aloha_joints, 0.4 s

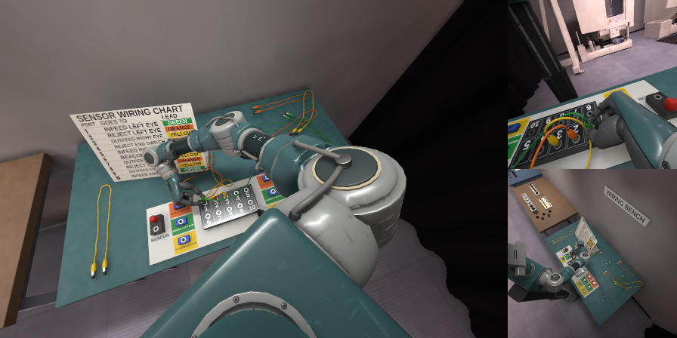R joints 58 11 -92 51 113 -103 -67, 372 -27 79, -61 -46 -65, -59 81 -2, 2, tips 14 36 124, 16 60 126, 7 45 63, -10 43 56, -22 42 51. Torso joints 881. Base. Head -44 64. Camera 99 -45 721, 31 -31 -90, -70 -72 0
[1.010, 0.184, -1.609, 0.894, 1.979, -1.794, -1.175, 0.02, 0.014, 0.036, 0.124, 0.016, 0.060, 0.126, 0.007, 0.045, 0.063, -0.010, 0.043, 0.056, -0.022, 0.042, 0.051, 0.881, 0.000, 0.000, 0.000, -0.770, 1.115]

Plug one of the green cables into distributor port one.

[1.009, 0.183, -1.610, 0.894, 1.978, -1.792, -1.175, 0.00, 0.017, 0.048, 0.120, 0.018, 0.047, 0.122, 0.007, 0.044, 0.063, -0.010, 0.043, 0.056, -0.021, 0.042, 0.051, 0.881, 0.000, 0.000, 0.000, -0.769, 1.114]
